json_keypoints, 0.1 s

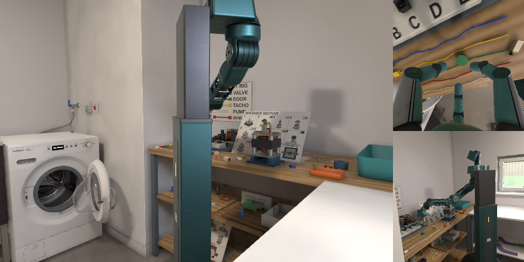R 46 654 106, 3 12 -99, -23 -96 -13, 54, tips 0 -35 152, 30 17 152, -31 18 153. Base. Camera -283 -900 296, 20 97 -10, 98 -20 0
{"arm": {"points": [41.9, 639.7, 224.8, 54.2, 689.9, 110.4, 37.2, 618.8, 101.1], "thumb": [0.0, -35.4, 152.4], "index": [30.2, 17.4, 152.2], "middle": [-30.6, 17.6, 152.8]}, "base": [0.0, 0.0, 0.000]}

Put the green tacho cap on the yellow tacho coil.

{"arm": {"points": [41.9, 639.9, 202.6, 54.2, 690.2, 88.2, 37.1, 618.9, 78.9], "thumb": [0.0, -35.5, 152.4], "index": [30.7, 17.2, 153.0], "middle": [-30.9, 17.3, 152.8]}, "base": [0.0, 0.0, 0.001]}
